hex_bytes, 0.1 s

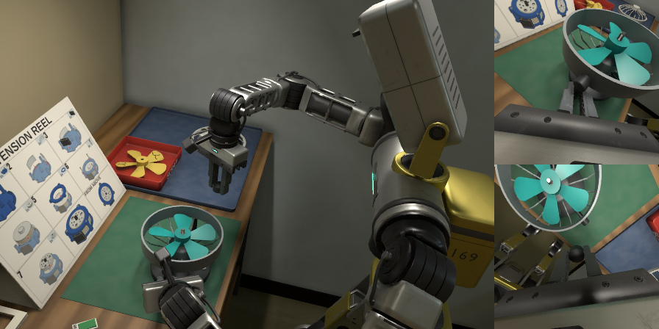R 12 631 838, 0 100 0, -74 0 68, 26. L -79 753 646, -25 58 78, 95 0 31, 12. Base. Camera 1670, 7 56 83, 99 -12 0

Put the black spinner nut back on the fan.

8CB7EC80280080871AFF7800800800800800800FFF800800800
